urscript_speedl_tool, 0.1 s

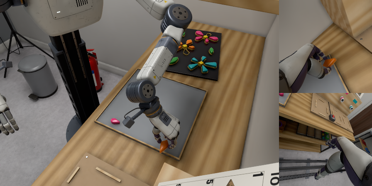R -508 639 476, 0 100 0, 60 0 -80, 96, tips 15 -12 123, 21 106 124, 4 106 125, -13 107 122, -28 104 102. L 78 655 374, 0 100 0, -85 1 52, 13, tips 15 -27 124, 15 -68 125, 6 -43 68, -10 -40 60, -21 -39 55. Base. Camera 724, -1 73 69, 100 2 0

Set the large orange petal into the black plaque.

speedl(in_tool([0.000, 0.000, 0.000, 0.00, 0.00, 0.00]), a=5) # right
rq_move(0) # right
set_thumb([0.000, 0.000, 0.000]) # right
set_index([0.000, 0.000, 0.000]) # right
set_middle([0.000, 0.000, 0.000]) # right
set_ring([0.000, 0.000, 0.000]) # right
set_little([0.000, 0.000, 0.000]) # right
speedl(in_tool([-0.186, -0.064, -0.005, -0.04, 0.03, 0.71]), a=5) # left
rq_move(255) # left
set_thumb([0.000, 0.000, 0.000]) # left
set_index([0.000, 0.000, 0.000]) # left
set_middle([0.000, 0.000, -0.018]) # left
set_ring([0.001, -0.009, -0.015]) # left
set_little([-0.003, -0.009, -0.010]) # left
set_base([0.000, 0.000, 0.00])
